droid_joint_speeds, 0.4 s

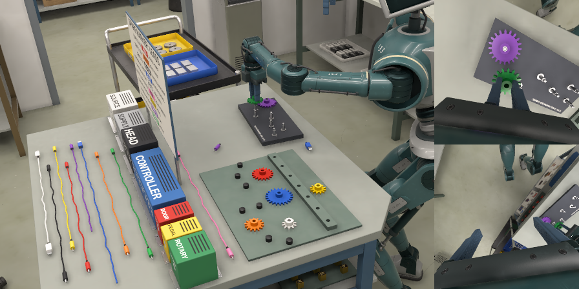R joints 156 42 -120 98 -42 104 -131, 355 -218 351, 0 0 -100, 0 100 0, 110. L joints 92 13 -87 61 90 -94 98, 571 69 80, 0 0 -100, -77 64 0, 21. Torso joints 332. Base. Camera -62 1774 986, 37 -77 -52, -92 -38 -8

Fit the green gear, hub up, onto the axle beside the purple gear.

[0.00, 0.00, 0.00, 0.00, 0.00, 0.00, 0.00, 0.00, -0.02, -0.03, -0.01, -0.03, -0.01, 0.02, 0.01, 1.00, 0.000, 0.000, 0.000, 0.000]
